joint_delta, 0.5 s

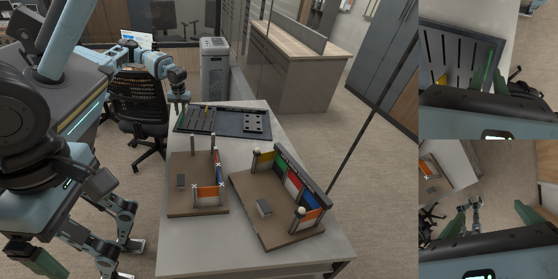R joints 159 67 -94 111 -60 115 -130, 378 -353 394, 0 1 -100, 0 -100 -1, 110. L joints 98 94 -83 125 84 -79 -61, 345 452 83, 0 0 -100, -100 5 0, 23. Torso joints 399. Base. Camera 577 -501 699, -6 77 -63, 100 9 1

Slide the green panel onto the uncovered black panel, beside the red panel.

L473488482486474537503500
